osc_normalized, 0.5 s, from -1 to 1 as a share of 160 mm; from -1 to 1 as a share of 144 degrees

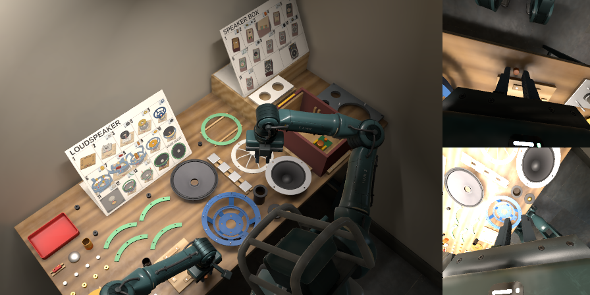R 408 -273 312, -1 -1 -100, -73 -69 1, 22. L 335 49 22, 0 0 -100, 0 100 0, 25. Base. Camera -63 347 1430, 43 -40 -81, -69 -73 0

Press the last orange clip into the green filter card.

[0.000, 0.000, 0.000, 0.000, 0.000, 0.000, 0.61, 0.001, -0.003, -0.045, 0.000, 0.000, 0.000, 1.00, 0.000, 0.000, 0.000]
